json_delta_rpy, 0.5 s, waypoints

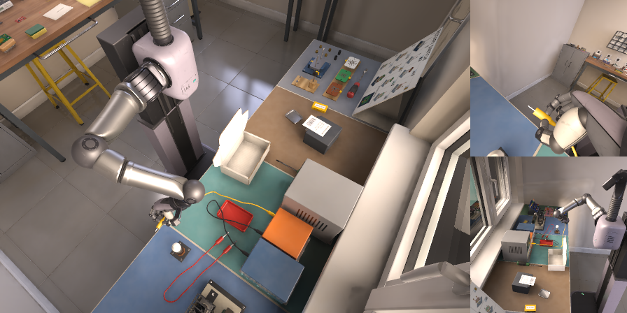R 326 -446 142, 8 -48 -87, -99 -16 0, 1, tips 15 28 90, 17 47 92, 5 38 53, -8 36 46. Base. Camera 705 -504 1003, -32 40 -86, 83 56 -4

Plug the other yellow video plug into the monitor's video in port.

{"arm": {"position": {"x": -0.3, "y": -0.3, "z": 0.6}, "grip": 0.00, "thumb": {"thumb_x": 1.1, "thumb_y": 10.0, "thumb_z": -4.6}, "index": {"index_x": 0.1, "index_y": -9.9, "index_z": -5.9}, "middle": {"middle_x": 0.0, "middle_y": 0.0, "middle_z": -0.1}, "ring": {"ring_x": 0.0, "ring_y": -0.4, "ring_z": 0.3}}, "base": {"forward": 0.0, "left": 0.0, "turn_left": 2.7}}
